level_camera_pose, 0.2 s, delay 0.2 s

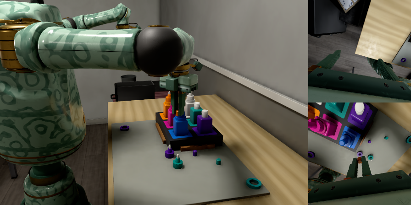R 71 289 750, 0 100 0, 78 -1 -63, 13. L -158 196 1327, 1 100 0, 24 0 -97, 110. Base. Camera 449, -1 33 94, 100 2 0
R518572437500600500578499437013 L460549582501600500524500403110 B500500500

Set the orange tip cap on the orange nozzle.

R516565460501600500591499458000
